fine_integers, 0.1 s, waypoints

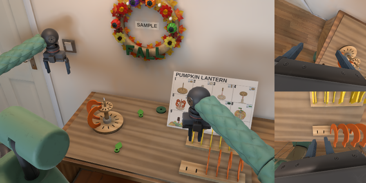R 620 -272 202, 0 0 -100, 49 -87 0, 26. L 639 574 265, 0 0 -100, 42 -91 0, 110. Camera -173 -580 1022, 66 49 -57, 57 -82 -5
62022,-27240,20200,-30364,-7936,-36,2619,63912,57384,26500,30628,6828,33,11000

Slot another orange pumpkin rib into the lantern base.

62458,-33959,19863,-31091,-4697,-2,2619,63906,57419,26485,30628,6822,34,11000
